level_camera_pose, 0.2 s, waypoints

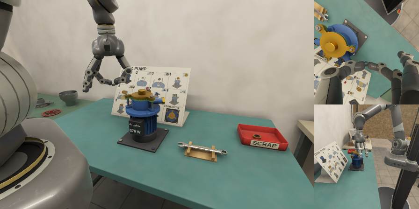R -175 135 584, 0 100 0, -98 0 -20, 5, tips 0 -16 158, 30 95 176, 0 12 161, -30 95 176. Camera 371, -1 36 93, 100 2 0
R456534396500600500402500480005t500500500i500500500m500500500r500500500

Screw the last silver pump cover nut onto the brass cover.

R461527394499600499414499448000t500506497m500490495
